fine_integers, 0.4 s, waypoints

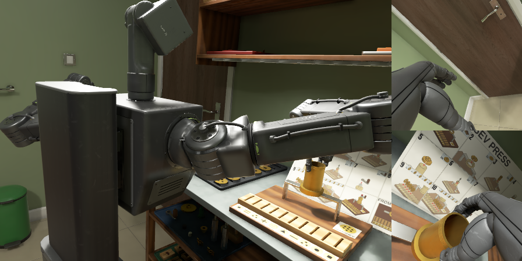R 526 -280 1011, 0 -1 -100, 94 -33 0, 51, tips 9 6 104, 22 68 106, 6 71 105, -8 36 47, -18 35 42. L 294 609 1079, 31 14 -94, -85 -40 -34, 81, tips 13 10 103, 18 -89 104, 3 -90 105, -11 -90 102, -24 -88 86. Base. Camera -324 -514 1304, 73 64 -24, 67 -74 6
52632,-27993,101145,25611,18086,-46,5079,915,609,10435,2211,6842,10583,643,7055,10545,-824,3596,4716,-1841,3487,4241,29406,60923,107868,-23938,15266,-2685,8060,1265,1035,10330,1774,-8905,10425,333,-8955,10524,-1054,-9011,10210,-2366,-8789,8574,0,0,0

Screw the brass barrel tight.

52599,-28068,101909,25707,17936,-57,5953,982,42,10432,2172,7466,10556,644,7714,10541,-832,3612,4716,-1827,3438,4336,29393,60873,107898,-23936,15267,-2682,8060,1265,1035,10330,1774,-8905,10425,333,-8955,10524,-1054,-9011,10210,-2366,-8789,8573,-2,-2,1
